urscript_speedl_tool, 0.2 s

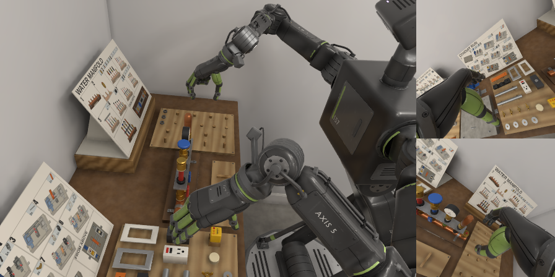R 29 534 866, -1 100 -1, -100 -1 5, 58, tips 15 11 124, 24 83 125, 6 84 125, -10 40 66, -21 39 59. L 37 522 355, 0 100 0, 100 0 8, 96, tips 15 12 123, 21 -106 124, 4 -106 125, -13 -107 122, -28 -104 102. Base. Camera 1635, 5 64 77, 100 -8 0

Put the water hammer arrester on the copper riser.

speedl(in_tool([-0.130, -0.127, -0.006, -0.02, -0.03, 0.00]), a=5) # right
rq_move(96) # right
set_thumb([0.000, 0.000, 0.000]) # right
set_index([0.000, 0.000, 0.000]) # right
set_middle([0.000, 0.000, 0.000]) # right
set_ring([0.000, 0.000, 0.000]) # right
set_little([0.000, 0.000, 0.000]) # right
speedl(in_tool([0.003, 0.001, -0.001, 0.00, 0.00, 0.00]), a=5) # left
rq_move(0) # left
set_thumb([0.000, 0.000, 0.000]) # left
set_index([0.000, 0.000, 0.000]) # left
set_middle([0.000, 0.000, 0.000]) # left
set_ring([0.000, 0.000, 0.000]) # left
set_little([0.000, 0.000, 0.000]) # left
set_base([0.000, 0.000, 0.00])
